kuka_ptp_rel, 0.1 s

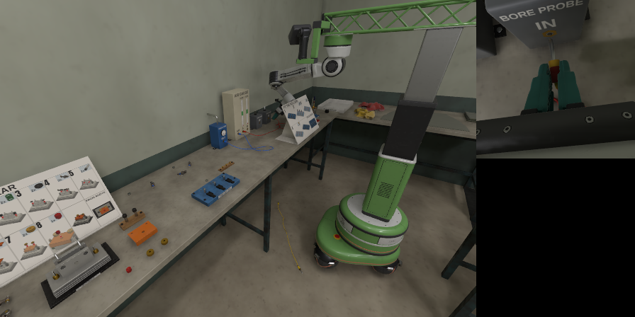R joints -6 79 117 84 -40 -64 78, 842 -269 913, 59 -1 -81, -2 -100 0, 13. Torso joints 577. Base. Camera -27 1352 1504, 55 -68 -48, -79 -61 -5

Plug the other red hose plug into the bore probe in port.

PTP_REL {A1 0.11, A2 -0.05, A3 -0.11, A4 -0.56, A5 -0.17, A6 0.28, A7 0.40}
GRIP(0.0)
